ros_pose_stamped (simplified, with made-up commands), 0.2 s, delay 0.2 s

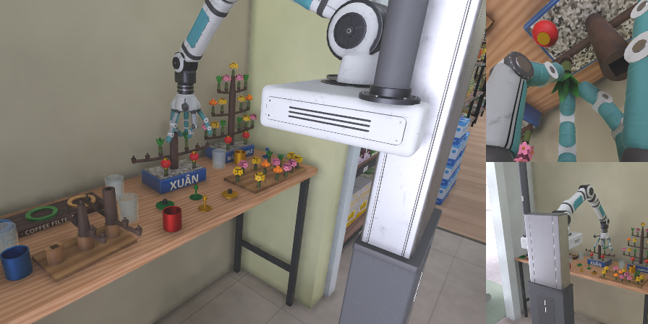R 672 -62 178, 0 0 -100, 99 -14 0, 23, tips 0 -19 145, 95 -30 143, 11 16 145, -11 16 145, -89 -29 145. Base. Camera -183 727 500, 56 -75 -34, -79 -61 5
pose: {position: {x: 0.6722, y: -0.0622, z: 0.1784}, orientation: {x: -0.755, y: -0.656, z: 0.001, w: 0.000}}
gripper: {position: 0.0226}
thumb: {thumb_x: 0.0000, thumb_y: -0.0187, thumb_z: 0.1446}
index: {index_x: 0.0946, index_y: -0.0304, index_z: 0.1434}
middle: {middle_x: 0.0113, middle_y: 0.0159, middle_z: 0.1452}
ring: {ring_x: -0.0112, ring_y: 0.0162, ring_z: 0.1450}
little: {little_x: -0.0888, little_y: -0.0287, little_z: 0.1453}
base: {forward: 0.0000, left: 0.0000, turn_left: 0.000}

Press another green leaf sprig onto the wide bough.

pose: {position: {x: 0.6719, y: -0.0633, z: 0.1676}, orientation: {x: -0.755, y: -0.656, z: 0.001, w: 0.001}}
gripper: {position: 0.0089}
thumb: {thumb_x: 0.0000, thumb_y: 0.0008, thumb_z: 0.1329}
index: {index_x: 0.0991, index_y: -0.0320, index_z: 0.1396}
middle: {middle_x: -0.0004, middle_y: 0.0011, middle_z: 0.1344}
ring: {ring_x: 0.0005, ring_y: 0.0005, ring_z: 0.1341}
little: {little_x: -0.0888, little_y: -0.0286, little_z: 0.1454}
base: {forward: -0.0001, left: 0.0002, turn_left: 0.000}
